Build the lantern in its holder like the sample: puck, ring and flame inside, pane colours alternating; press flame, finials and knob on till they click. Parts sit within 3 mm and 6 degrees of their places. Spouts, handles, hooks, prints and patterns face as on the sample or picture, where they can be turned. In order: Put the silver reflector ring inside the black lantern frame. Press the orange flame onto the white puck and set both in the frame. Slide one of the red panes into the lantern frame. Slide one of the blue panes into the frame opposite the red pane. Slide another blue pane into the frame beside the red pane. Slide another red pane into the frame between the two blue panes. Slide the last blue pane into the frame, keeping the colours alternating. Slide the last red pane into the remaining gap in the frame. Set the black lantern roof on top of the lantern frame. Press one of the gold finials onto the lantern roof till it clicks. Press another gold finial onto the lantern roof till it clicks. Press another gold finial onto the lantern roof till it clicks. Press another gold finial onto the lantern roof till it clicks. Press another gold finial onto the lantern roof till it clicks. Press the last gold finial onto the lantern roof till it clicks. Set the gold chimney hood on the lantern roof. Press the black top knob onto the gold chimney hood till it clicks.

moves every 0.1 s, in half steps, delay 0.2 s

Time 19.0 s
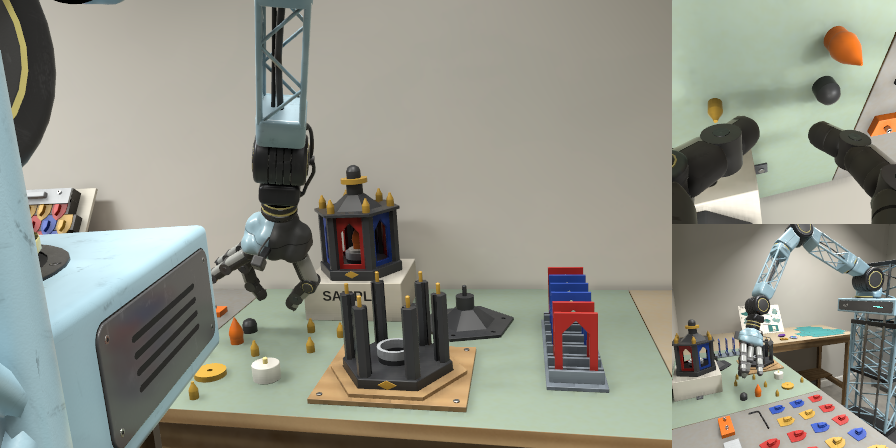C511 R463587526484591538408473527037t500469676i530625657m500529678r470625657e487435426

R418500474
R419498477
R439500482
R460498487
R483500494
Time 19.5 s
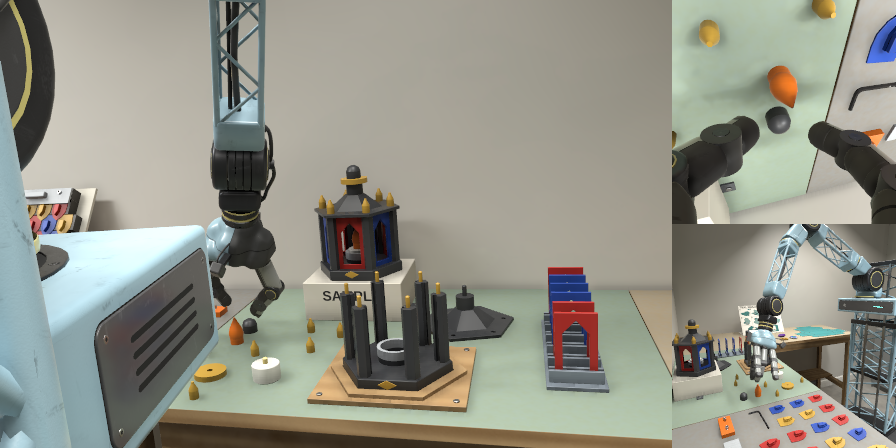C511 R446587521484591539408473527037t500469676i530625657m500529678r470625657e473430428

hold
hold
hold
R508500503
R515502506
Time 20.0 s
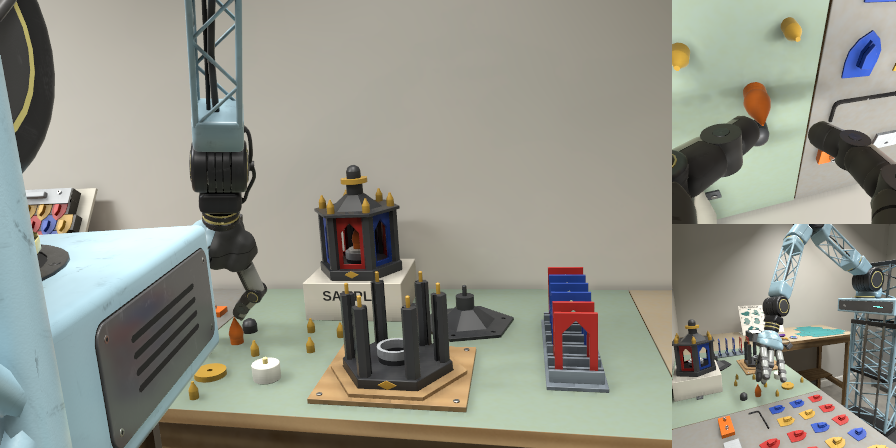C511 R440587519484591538408473527037t500469676i530625657m500529678r470625657e468428429

R519502507
R517502506
R511500504
hold
hold
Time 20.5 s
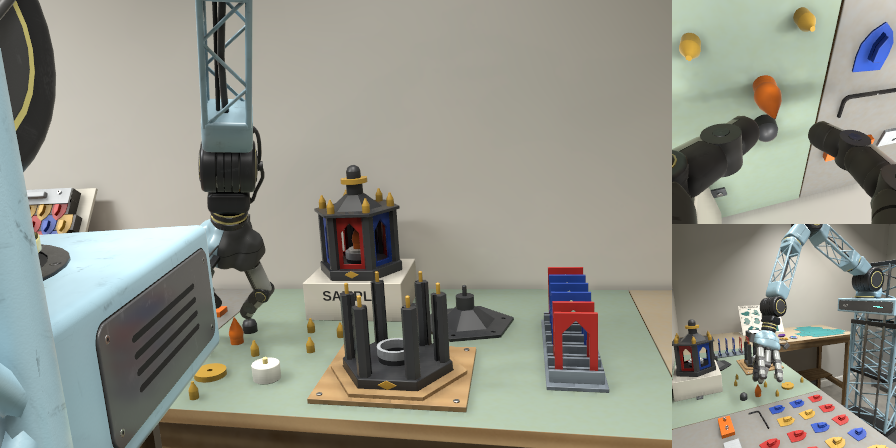C511 R444587521484591538408473527037t500469676i530625657m500529678r470625657e471430429

hold
R498508499502500501500
R500516500
R500528500
R500534500500498500500
R498540499
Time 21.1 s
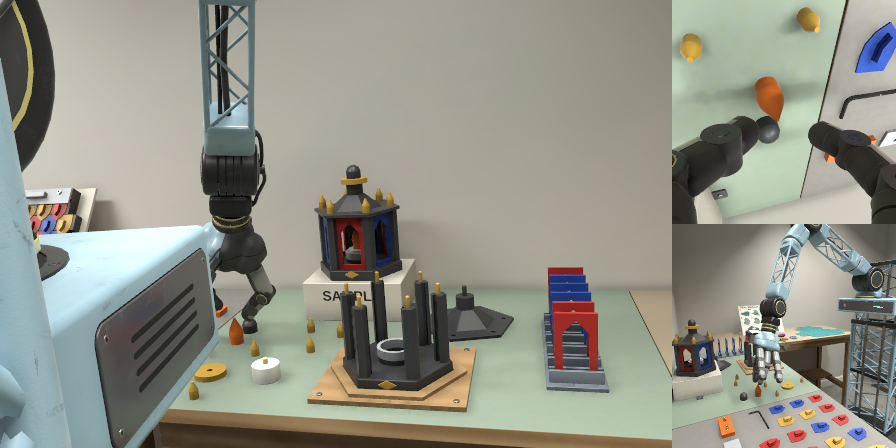C511 R444589521484591539408472527037t500469676i530625657m500529678r470625657e472431429

R500536500t500502500m500499500
R500528500t500505500m500496500
R500520500
Rt500505500m500496500
Rt500505500m500496500
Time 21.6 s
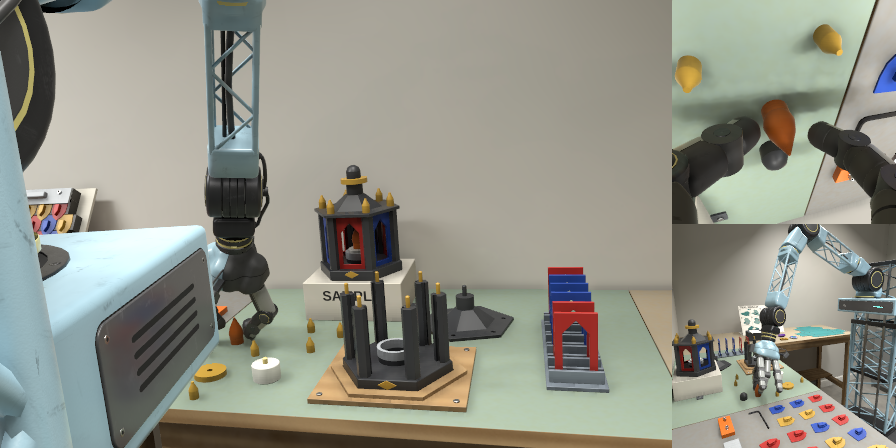C511 R444597521484591539408472526035t500470676i530625657m500528678r470625657e472438433

Rt500505500m500496500
Rt500505500m500496500
Rt500501500m500499500
Rt500505498i500498502m500491497r500498501
Rt500510496i500494505m500482494r500495505
